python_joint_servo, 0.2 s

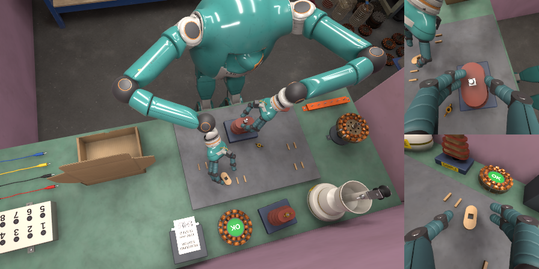R joints 82 77 -67 121 -139 51 -42, 590 -187 65, 73 25 -64, 48 -85 22, 67, tips 0 -43 146, 12 41 146, -12 42 147. L joints 115 54 -82 115 -75 46 -108, 410 -69 119, 1 -58 -81, -98 17 -13, 36, tips 0 32 146, 12 -17 145, -12 -26 147. Torso joints 437. Base. Camera 742 -404 1062, -31 15 -94, 23 97 8
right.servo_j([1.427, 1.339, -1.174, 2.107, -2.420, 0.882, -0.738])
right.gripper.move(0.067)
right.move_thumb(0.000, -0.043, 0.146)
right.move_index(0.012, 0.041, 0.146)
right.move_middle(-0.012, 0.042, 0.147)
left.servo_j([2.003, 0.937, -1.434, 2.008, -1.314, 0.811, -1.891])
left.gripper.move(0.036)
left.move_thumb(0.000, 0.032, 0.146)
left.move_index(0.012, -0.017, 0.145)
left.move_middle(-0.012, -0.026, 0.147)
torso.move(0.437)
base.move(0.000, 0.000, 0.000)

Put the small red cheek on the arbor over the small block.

right.move_index(0.012, 0.042, 0.146)
right.move_middle(-0.012, 0.042, 0.146)
left.gripper.move(0.021)
left.move_thumb(0.000, 0.026, 0.145)
left.move_index(0.012, -0.019, 0.145)
left.move_middle(-0.012, -0.016, 0.145)
